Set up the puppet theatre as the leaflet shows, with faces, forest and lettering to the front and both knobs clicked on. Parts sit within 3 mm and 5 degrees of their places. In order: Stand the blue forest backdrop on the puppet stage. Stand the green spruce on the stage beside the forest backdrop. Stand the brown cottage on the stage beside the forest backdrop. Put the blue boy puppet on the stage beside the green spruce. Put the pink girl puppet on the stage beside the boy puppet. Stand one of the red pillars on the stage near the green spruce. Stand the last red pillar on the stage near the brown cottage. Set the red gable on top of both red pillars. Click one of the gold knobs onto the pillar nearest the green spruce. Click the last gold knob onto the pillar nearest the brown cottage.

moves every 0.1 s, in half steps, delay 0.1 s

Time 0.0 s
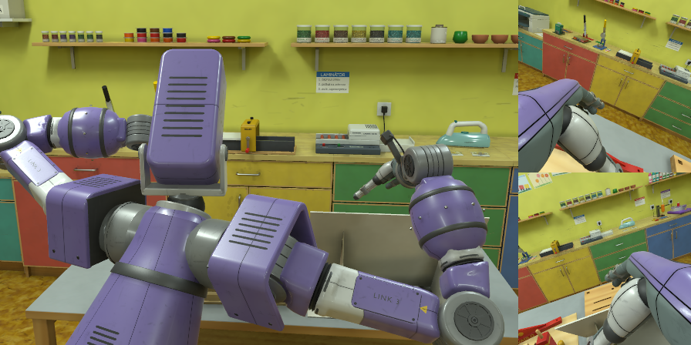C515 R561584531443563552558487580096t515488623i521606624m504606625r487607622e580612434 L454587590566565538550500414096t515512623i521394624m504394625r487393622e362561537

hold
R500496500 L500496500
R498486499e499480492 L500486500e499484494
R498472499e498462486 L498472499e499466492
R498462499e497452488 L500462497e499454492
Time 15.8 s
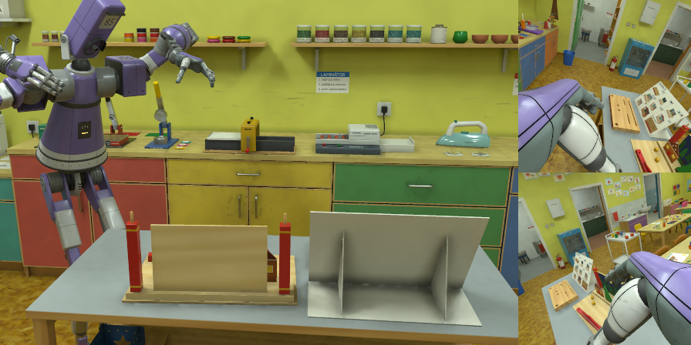C515 R347543653570563533552487416096t515488623i521606624m504606625r487607622e248565676 L442546729511565425401500486096t515512623i521394624m504394625r487393622e422511836

B538532493
B540534493
B541535493
B543536493
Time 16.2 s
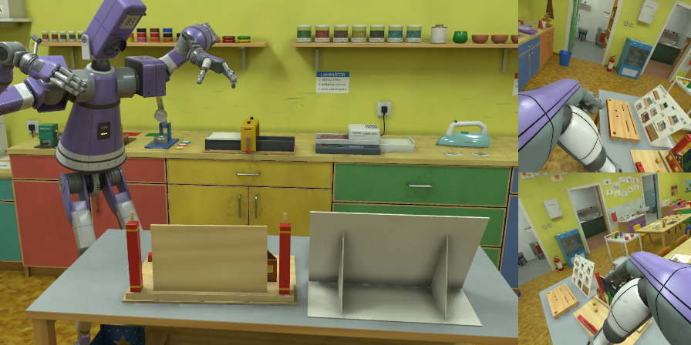C515 R368543648571563532550487415096t515488623i521606624m504606625r487607622e267565674 L465546723509565425401500488096t515512623i521394624m504394625r487393622e445511830

B544537492
B545538492
B544538492
B544538492
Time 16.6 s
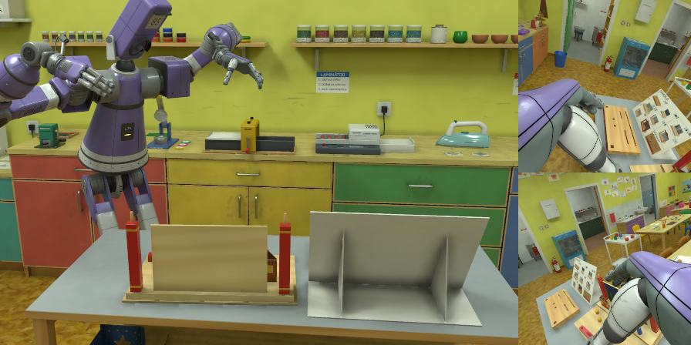C515 R387543643571563530548487414096t515488623i521606624m504606625r487607622e290565671 L485546716507565425400500490096t515512623i521394624m504394625r487393622e471511822

B545538492
B543536493
B543536493
B541535493
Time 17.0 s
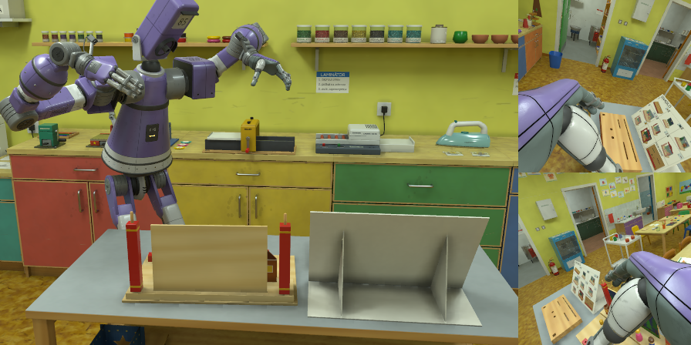C515 R412543637572563528546487412096t515488623i521606624m504606625r487607622e312565667 L512546707505565424400500493096t515512623i521394624m504394625r487393622e497511815

B538533493
B537532494
B534529494
B531526495
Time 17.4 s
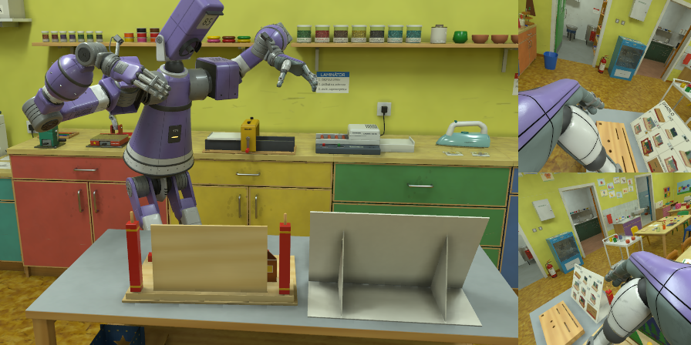C515 R432543631573563527544487411096t515488623i521606624m504606625r487607622e333565664 L533546699504565424400500495096t515512623i521394624m504394625r487393622e520511807

B528523495
B524521496
B521518496
B517515497
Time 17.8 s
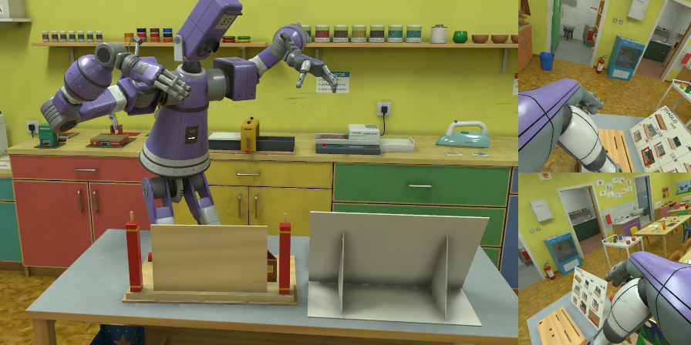C515 R446543626573563526543487411096t515488623i521606624m504606625r487607622e347565661 L548546692503565424400500497096t515512623i521394624m504394625r487393622e537511801

B513512498
B509508498
B505504499
hold
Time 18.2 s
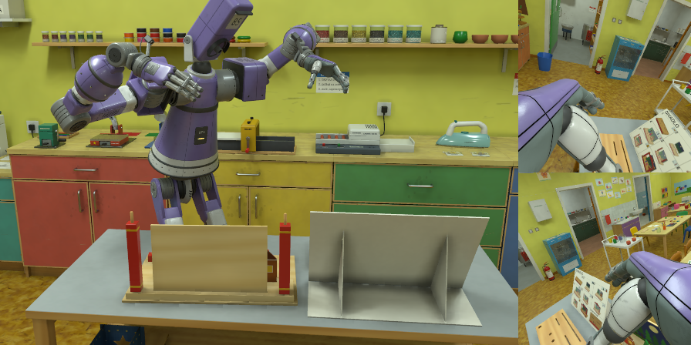C515 R453543624573563525542487410096t515488623i521606624m504606625r487607622e354565659 L556547690502565424400500497096t515512623i521394624m504394625r487393622e545511798

hold
hold
hold
hold
